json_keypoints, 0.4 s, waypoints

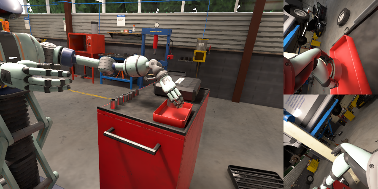R 575 -138 1248, 52 85 -3, 85 -52 -5, 96, tips 15 -12 123, 21 106 124, 4 106 125, -13 107 122. L 815 325 1052, 51 25 -82, -47 88 -3, 70, tips 15 -8 125, 22 -94 125, 4 -93 125, -13 -88 121. Camera 952 -461 1343, -36 88 -32, 92 40 6
{"right": {"points": [512.5, -240.6, 1251.8, 525.1, -107.9, 1251.5, 624.1, -168.1, 1245.3], "thumb": [14.9, -12.0, 123.1], "index": [21.1, 105.6, 124.2], "middle": [3.9, 106.3, 125.3], "ring": [-12.5, 106.7, 121.6]}, "left": {"points": [753.4, 295.7, 1150.4, 794.0, 365.1, 1050.5, 836.4, 285.4, 1053.2], "thumb": [15.1, -8.0, 124.6], "index": [21.6, -93.9, 125.3], "middle": [3.8, -92.6, 125.4], "ring": [-12.8, -88.1, 121.5]}}

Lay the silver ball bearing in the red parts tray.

{"right": {"points": [511.2, -240.6, 1252.5, 523.7, -107.9, 1252.2, 622.8, -168.0, 1246.2]}, "left": {"points": [756.0, 293.3, 1150.2, 800.4, 356.2, 1050.8, 835.9, 289.8, 1053.1], "thumb": [15.3, -37.9, 119.6], "index": [20.4, -73.9, 125.3], "middle": [4.0, -82.0, 124.7], "ring": [-12.8, -88.3, 121.5]}}
